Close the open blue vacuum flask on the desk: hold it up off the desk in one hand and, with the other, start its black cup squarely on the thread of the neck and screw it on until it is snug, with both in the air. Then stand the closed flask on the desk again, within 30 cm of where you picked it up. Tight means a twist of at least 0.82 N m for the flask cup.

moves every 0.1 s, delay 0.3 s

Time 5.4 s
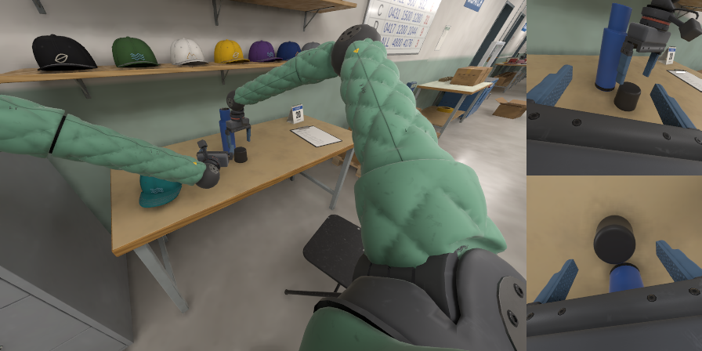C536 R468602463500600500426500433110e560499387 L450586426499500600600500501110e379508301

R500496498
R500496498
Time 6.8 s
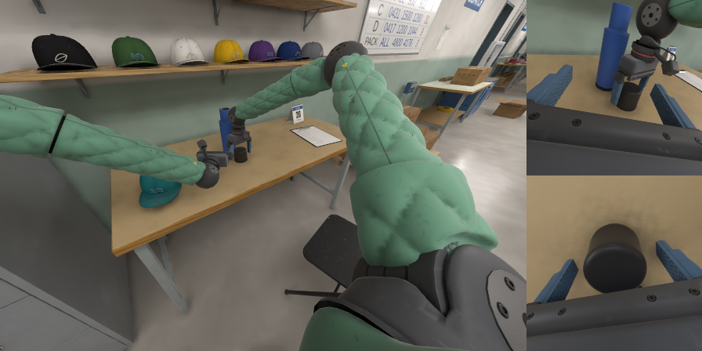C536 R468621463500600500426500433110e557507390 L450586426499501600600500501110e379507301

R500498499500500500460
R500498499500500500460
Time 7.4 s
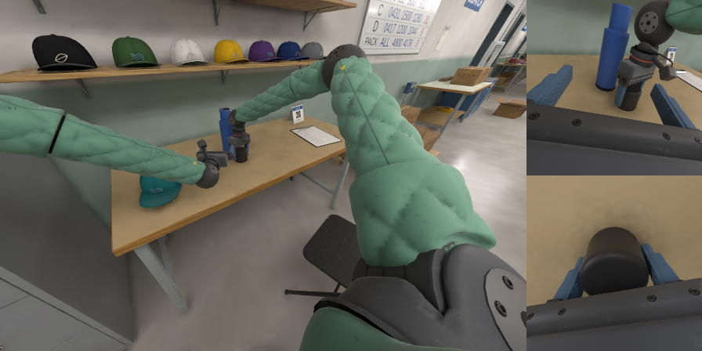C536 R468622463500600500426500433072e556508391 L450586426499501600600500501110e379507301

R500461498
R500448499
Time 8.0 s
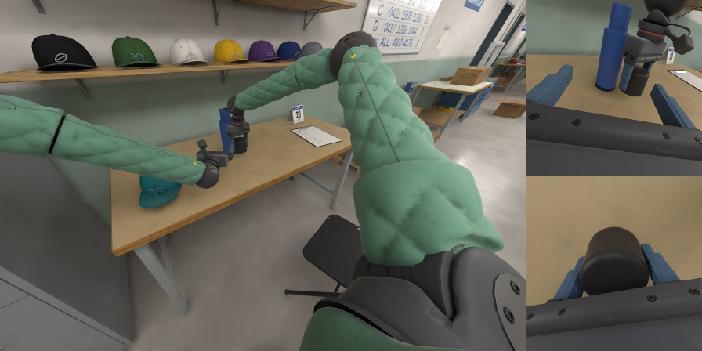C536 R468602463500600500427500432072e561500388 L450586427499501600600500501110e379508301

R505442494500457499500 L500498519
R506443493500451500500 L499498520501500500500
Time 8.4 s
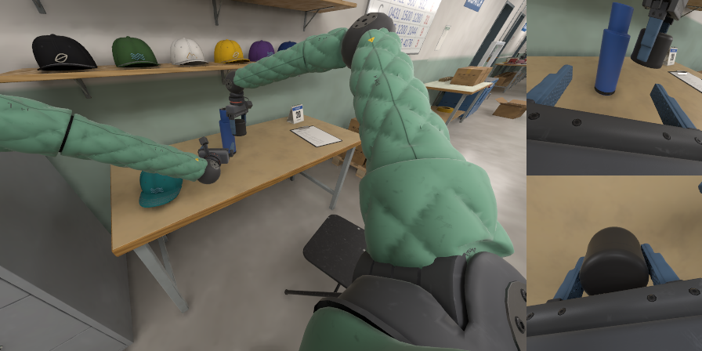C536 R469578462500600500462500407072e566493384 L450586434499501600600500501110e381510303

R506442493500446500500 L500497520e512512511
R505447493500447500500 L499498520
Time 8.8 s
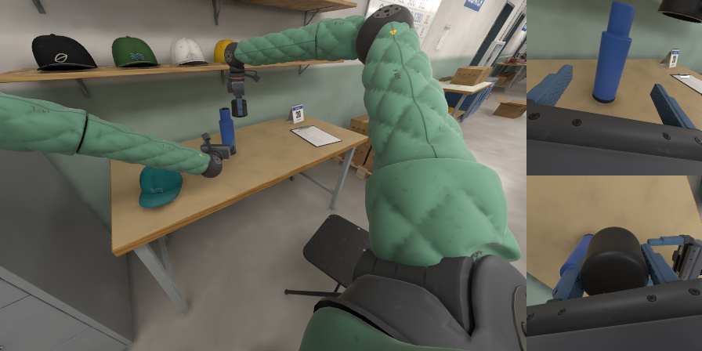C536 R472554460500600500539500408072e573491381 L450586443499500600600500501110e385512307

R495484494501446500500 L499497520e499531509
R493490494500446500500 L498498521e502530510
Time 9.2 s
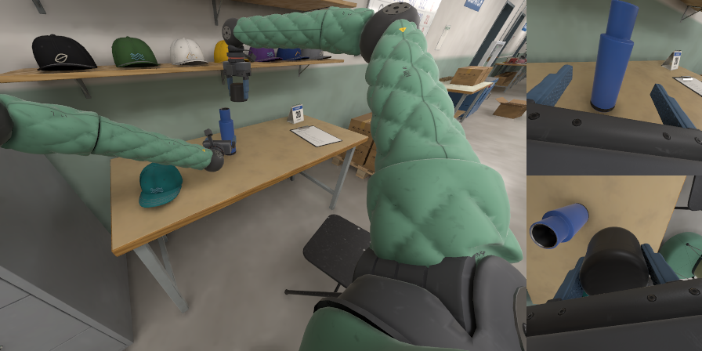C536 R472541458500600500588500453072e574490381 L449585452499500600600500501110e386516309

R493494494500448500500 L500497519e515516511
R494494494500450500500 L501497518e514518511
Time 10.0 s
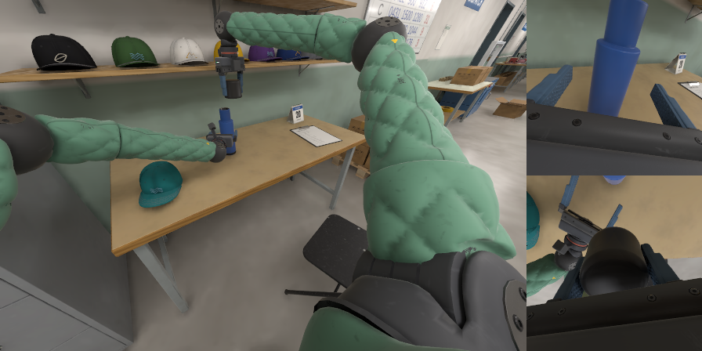C536 R466538454500600500568500574072e572496384 L449585467499500600600500501110e391528314

hold
hold
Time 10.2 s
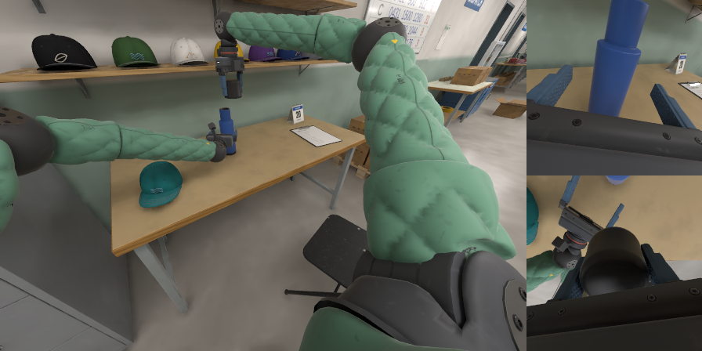C536 R467538454500600500567500574072e572496384 L449585467499500600600500501110e391528314

R499498498 L499497498
R499498497 L499496497
hold
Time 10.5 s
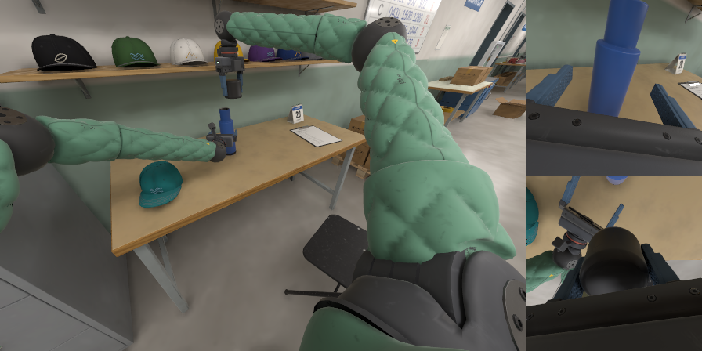C536 R466538455500600500567500574072e572496384 L449585467499500600600500501110e391528314

hold
hold
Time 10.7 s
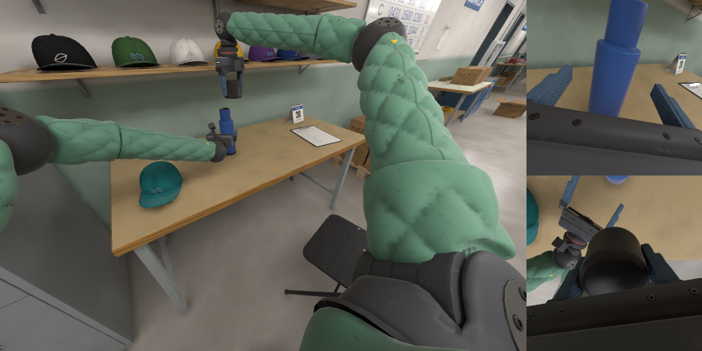C536 R466538454500600500567500574072e572496384 L449585467499500600600500501110e390528314

L500498507
L500499517
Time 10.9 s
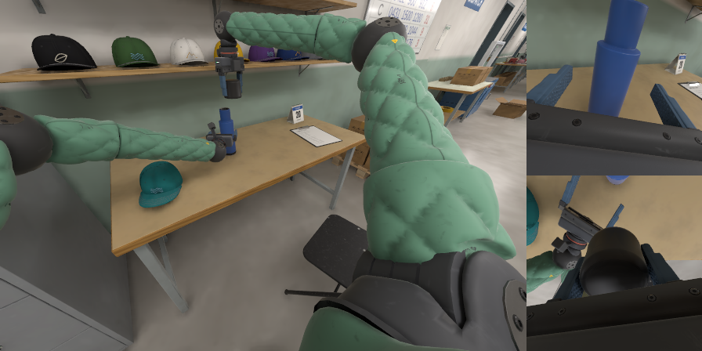C536 R466538454500600500567500574072e572496384 L449585467499500600600500501110e390528314

L501499531e521535515
L500499540500500499500e526545517
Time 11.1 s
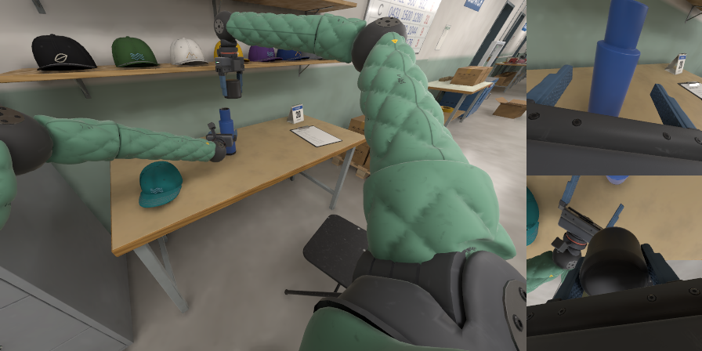C536 R466538454500600500567500574072e572496384 L449585467499500600600500501110e390528314

R500498499 L499499540e533543519
L499498532
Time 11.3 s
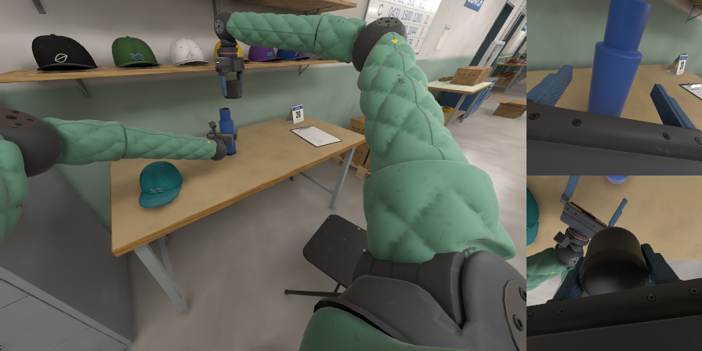C536 R466538454500600500567500574072e572496384 L449585472499500600600500501110e392530315

L500497521
L499497510500500500460
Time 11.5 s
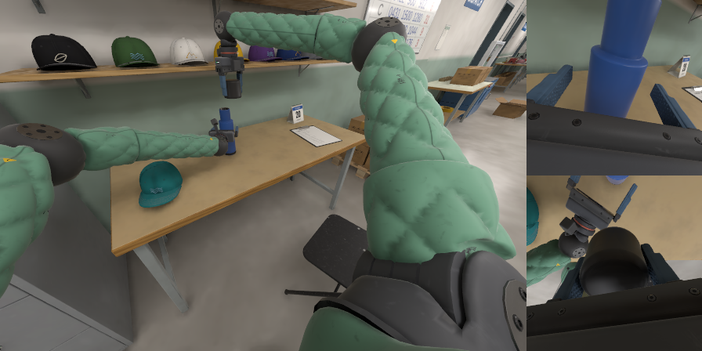C536 R466538454500600500567500574072e572496384 L449586484499500600600499501110e400540319

L499496503500500500460
R499498498 L499497500501500500460
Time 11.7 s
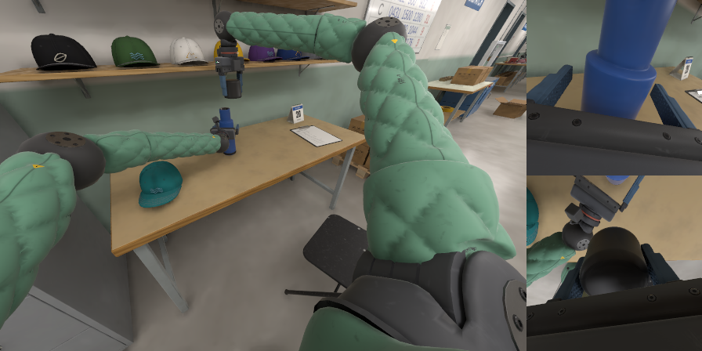C536 R466538454500600500567500574072e572496383 L449586489499500600600499501110e404543321

L500498498501500500460
L500498498500500500460
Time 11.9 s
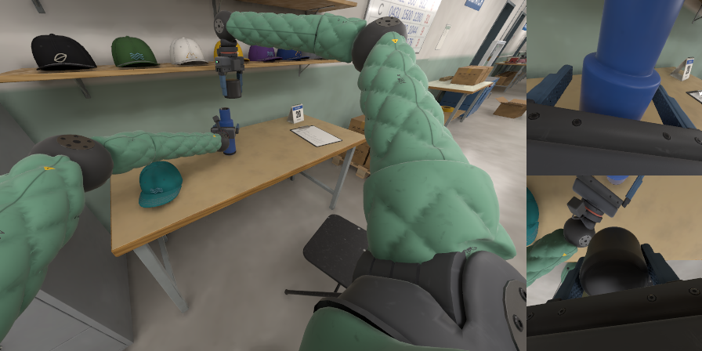C536 R466538454500600500567500574072e572496383 L449585490499500600600500501100e405544322

L500498498500500500490
R500498498 L500498498500500500490
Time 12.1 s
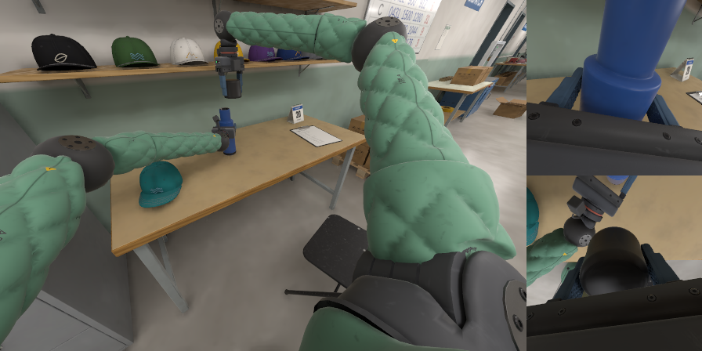C536 R466538454500600500567500574072e571496384 L449585490499500600600499501072e405544322

L500496498500500500490
L500493498
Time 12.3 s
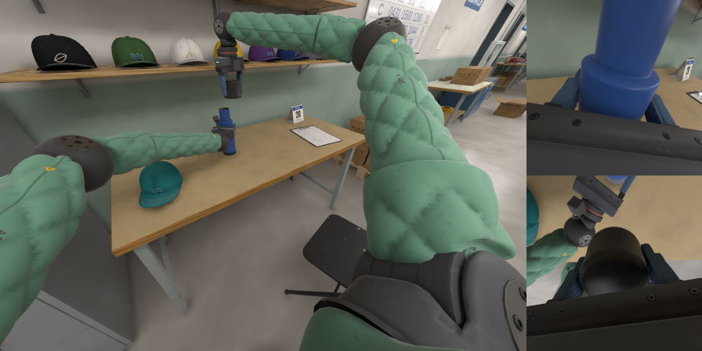C536 R466538454500600500567500574072e571496384 L449585490499500600600500501072e405544322

L502488495
R501497498501500501500 L505483491500501500500
R501497498 L509480484500503500500
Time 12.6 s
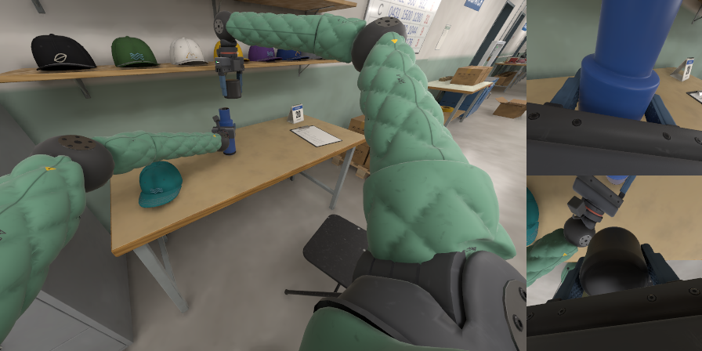C536 R466538454500600500567500574072e571496384 L449585490499500600600500501072e405544322

L513479477501505500500
L518479471501507500500e486488493
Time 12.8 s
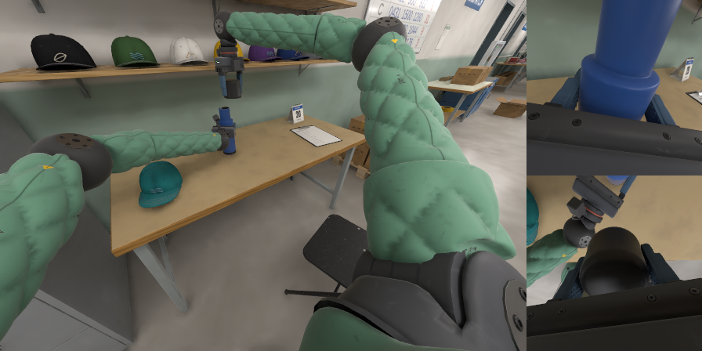C536 R466539454500600500567500574072e572496383 L450583489499500600600500501072e404541321

L521482467500508500500
L523482465500508500500
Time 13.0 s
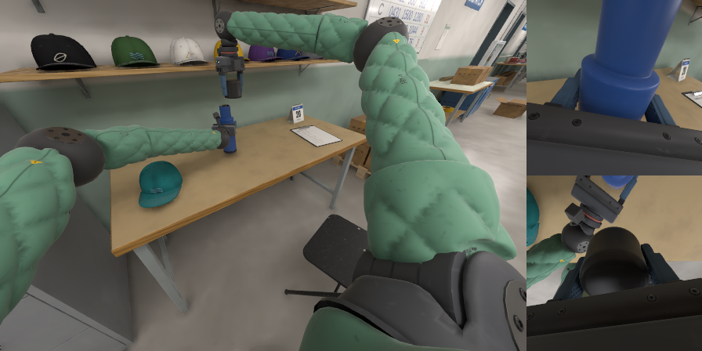C536 R467538454499600500567500574072e572496383 L452579486502500600600500498072e400536319

L523483465500508500500
L521484469500507500500
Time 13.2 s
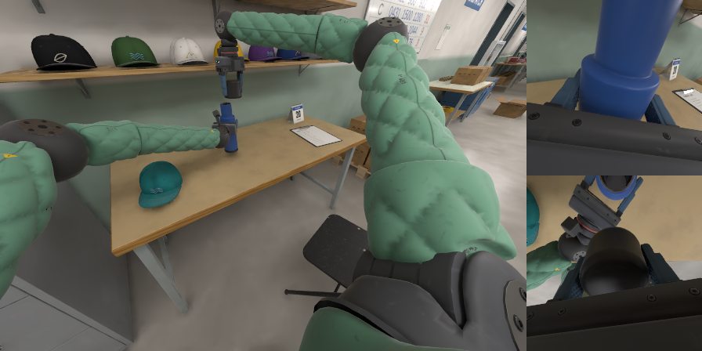C536 R466538454499600500567500574072e573496383 L456576480507500600600500493072e396531317

L518486473500507500500e491497495
L512490480501505500500e495501498
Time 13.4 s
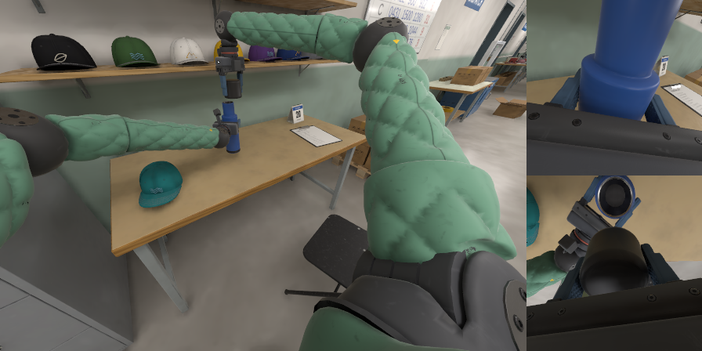C536 R466538454499600500567500574072e573496383 L461572472513500599599500487072e391527314

L508493487501503500500
L504496493
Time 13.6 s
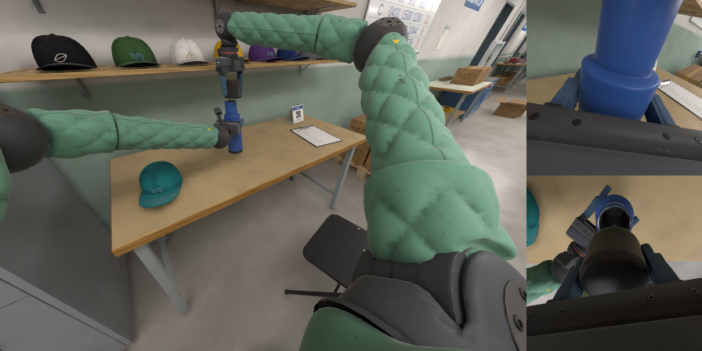C536 R466538454499600500567500574072e573496384 L464570467516500599599500484072e390525313

L501496497
L500497498
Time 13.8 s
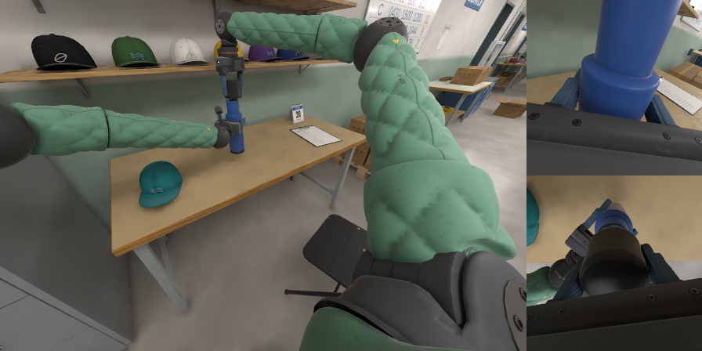C536 R466538454499600500567500574072e572496384 L467568463520500598598500480072e387523311

hold
hold
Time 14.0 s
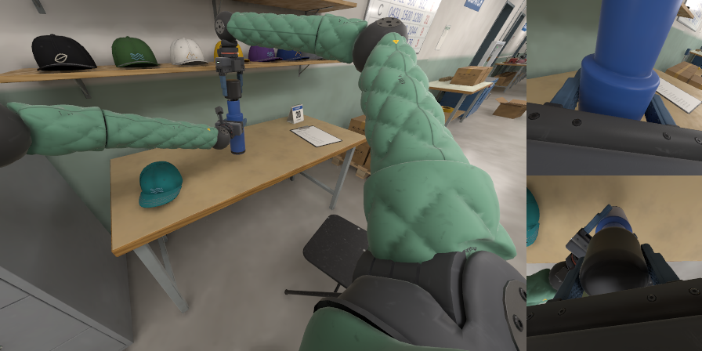C536 R466539454499600500567500574072e572496384 L468568462521500598598500479072e387523311

hold
R499499498
R498500498
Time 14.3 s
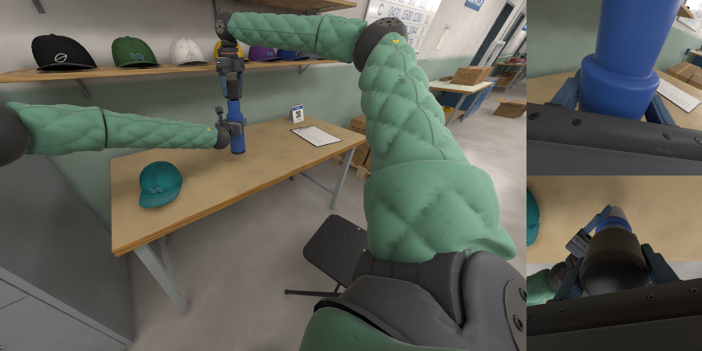C536 R466539454499600500567500574072e572496384 L468568462521500598598500479072e387523311

R498502498
R498503498
R499504498
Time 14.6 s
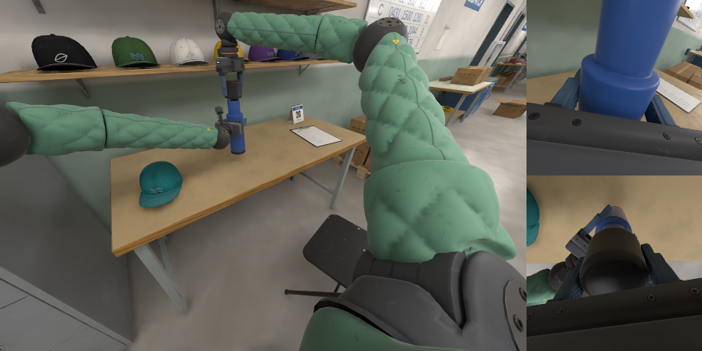C536 R466539454499600500567500574072e572496384 L468568462521500598598500479072e387523311

R500504498
R500503498
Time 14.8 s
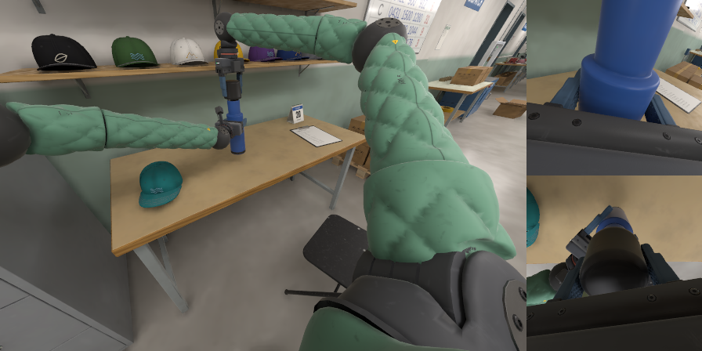C536 R466540454500600500567500574072e572497384 L468568462521500598598500479072e387523311

R500503498
R500502498
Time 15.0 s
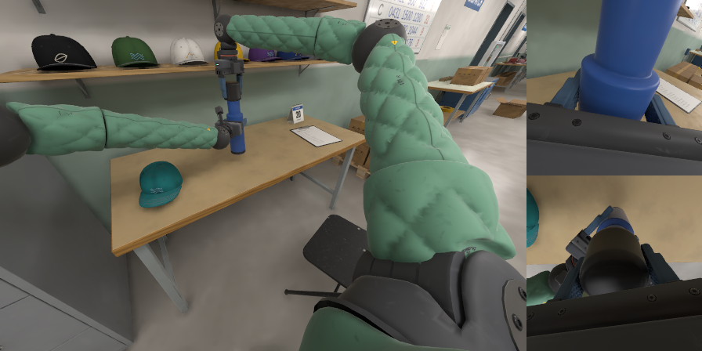C536 R466541454500600500567500574072e572497384 L468568462521500598598500479072e387523311

R500501498
hold
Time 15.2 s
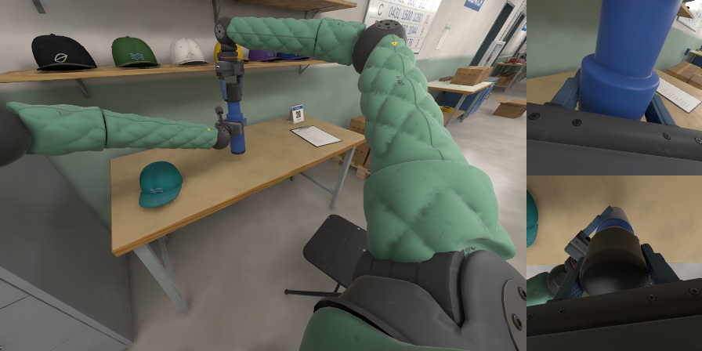C536 R466542454499600500567500574072e572497384 L468568462521500598598500479072e387523311

hold
hold
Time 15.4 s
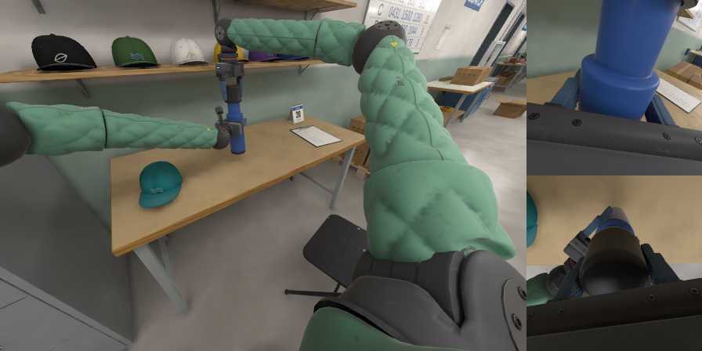C536 R466543454499600500567500574072e573498384 L468568462521500598598500479072e387523311

R499505498
R500513498
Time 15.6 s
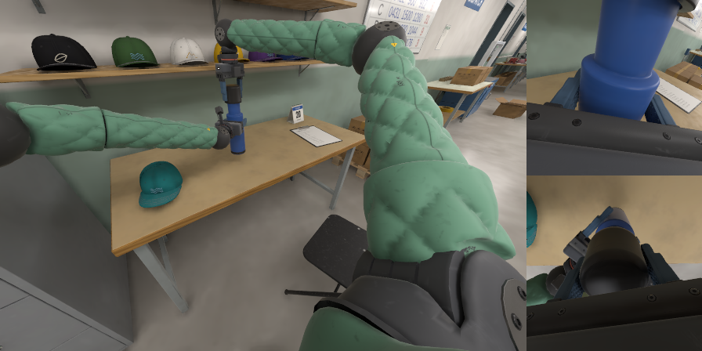C536 R466544454499600500567500574072e573498384 L468568462521500598598500479072e387523311

R500520499
R500521499
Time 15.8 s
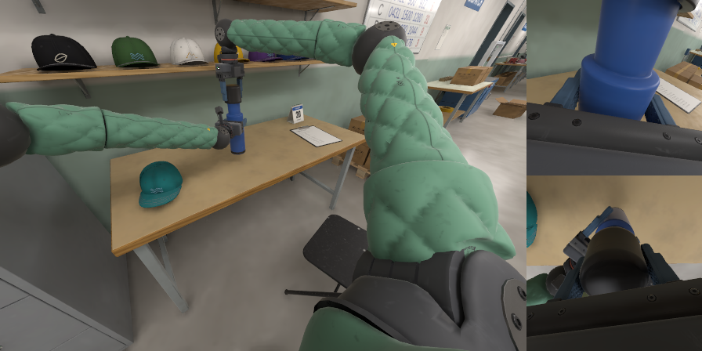C536 R466544454499600500567500574072e573498384 L468568462521500598598500479072e387523311

R500516498
R500508498500503500500
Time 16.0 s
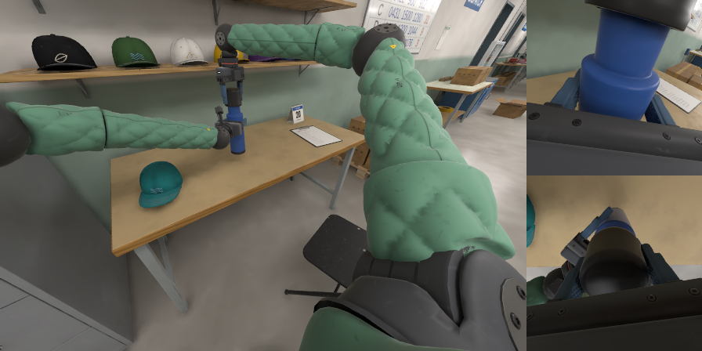C536 R466549454500600500567500574072e573500385 L468568462521500598598500479072e387523311

R500502498500515500500 L500497498500499500500
R499499498500530500500 L499497498500497500500
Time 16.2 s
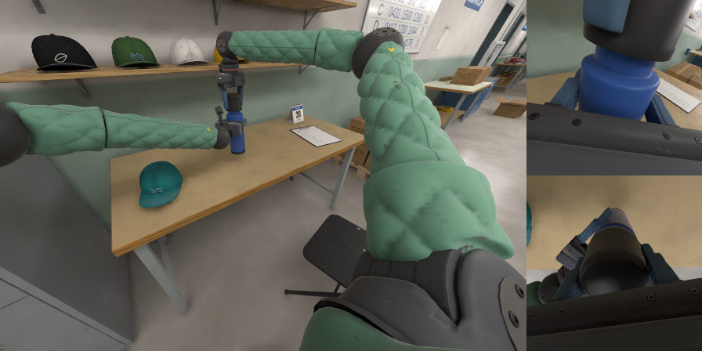C536 R466553454500600500567500574072e574501385 L468568462521500598598500479072e387523310

R499499499500542501500 L499496498500495500500
R500498499500549501500e490499501 L499496499500495500500
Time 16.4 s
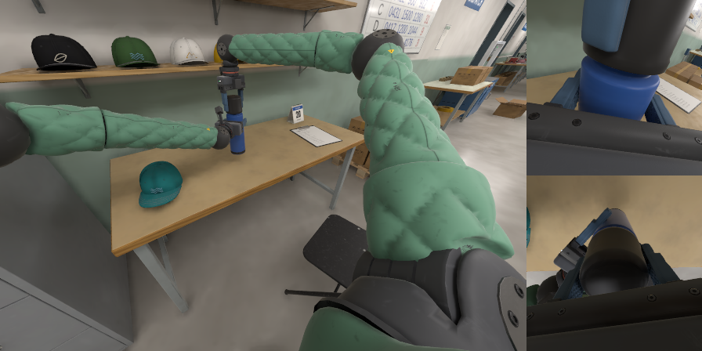C536 R466554454500600500570500571072e574501385 L468568462521500598598500479072e387523310

R500499499500553501500 L500497499500495500500
R500499498500554501500 L499497498501494500500
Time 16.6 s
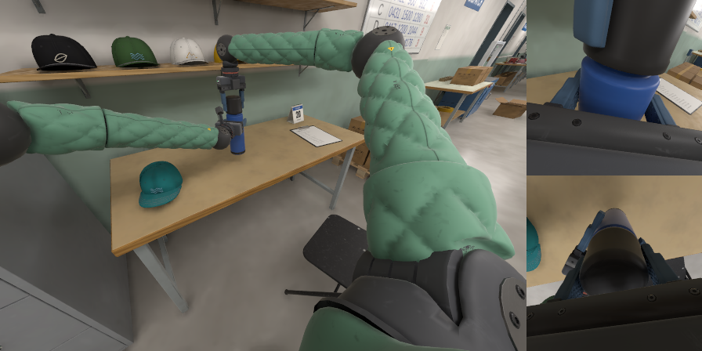C536 R466554454500600500586500551072e573500385 L468568462519500598598500481072e387522311

R499498498500553501500 L499496498501494499500
R499498498500553501500 L499496498500494499500
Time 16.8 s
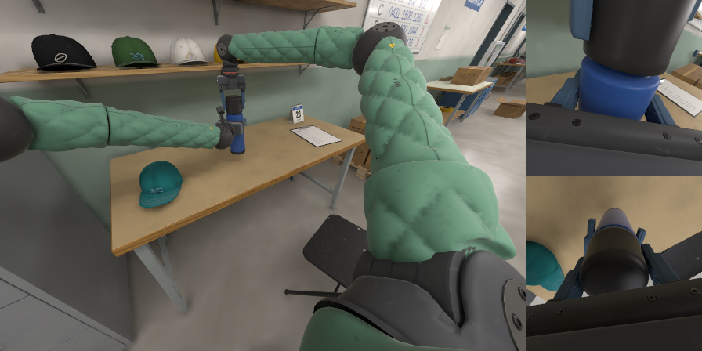C536 R466554454500600500600500506072e573497384 L467568462514500599599500486072e390520311

R499498498500554501500 L498496498500495499500
R500499498500553501500e490497501 L499497498500495499500
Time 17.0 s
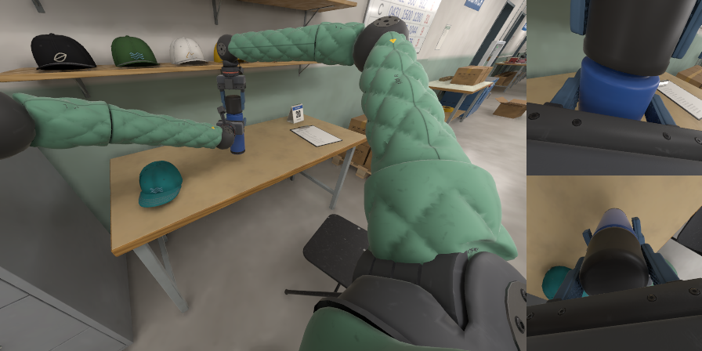C536 R466554454500600500597500477072e572496383 L467568462511500599599500489072e391519311

R500499498501553501500 L499497499501494499500
R500499499500554502500 L499497499500494499500
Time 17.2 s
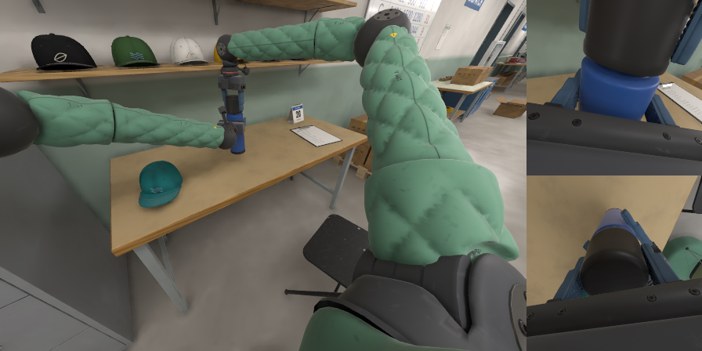C536 R466554454501600500575499434072e571492382 L467568462507500600600500493072e393518312

R499499498500554502500 L498497498500495499500
R499498498500553502500 L498496498500495499500
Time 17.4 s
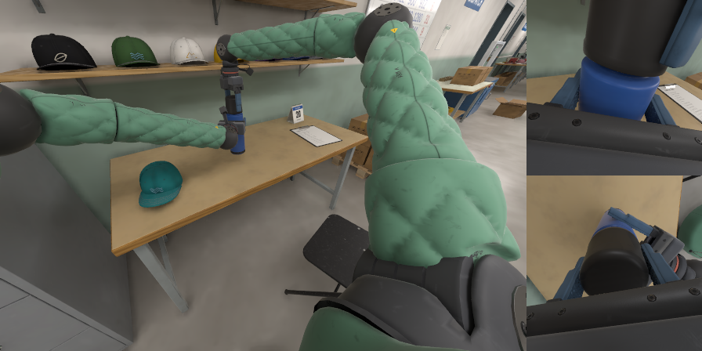C536 R466554454501600500553499415072e571491381 L467568462504500600600500496072e394518313

R499499498501552501500 L498497498500494499500
R499498498501554501500 L499496498500494499500
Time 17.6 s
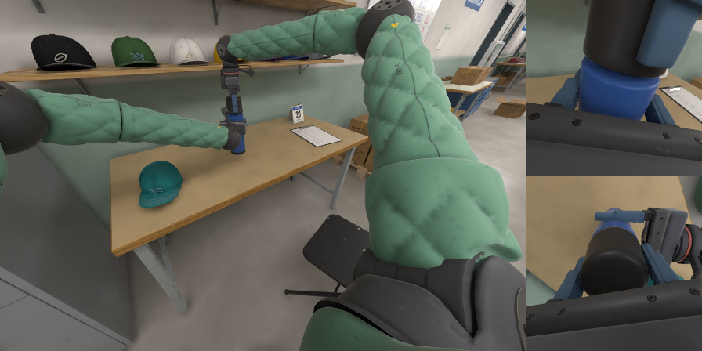C536 R466555454500600500516500401072e570488380 L466568462500500600600501500072e395517313

R499499498500553501500 L499497498500494499500
R499499498500553501500 L499497498500495499500
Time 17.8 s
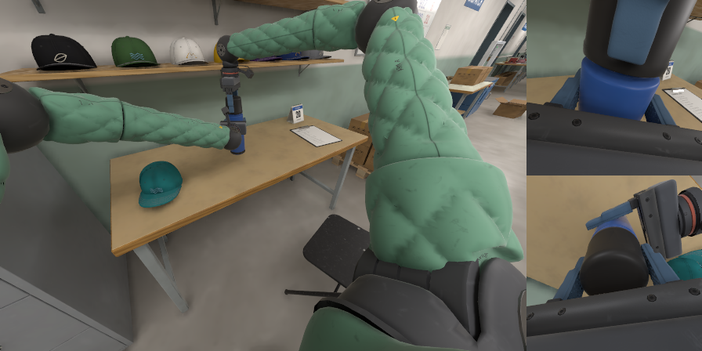C536 R466555454500600500478500402072e569485378 L466568462496500600600501504072e396517314

R499499498501554502500 L499497498500495499500e513504506
R499499498501552501500 L498497498500495500500
